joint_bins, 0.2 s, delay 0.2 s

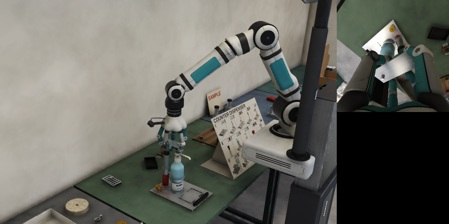R joints -46 21 108 0 52 136, 405 365 208, -1 0 -100, -1 -100 0, 16, tips 0 -16 144, 34 -11 144, 10 12 144, -9 13 144, -34 -11 144. Torso joints 716. Base. Camera -439 1542 943, 55 -75 -37, -79 -61 3

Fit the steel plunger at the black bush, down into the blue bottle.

128 128 128 128 128 128 28 128 127 128 130 128 128 129 129 129 127 129 128 126 128 128 128 128 128 128
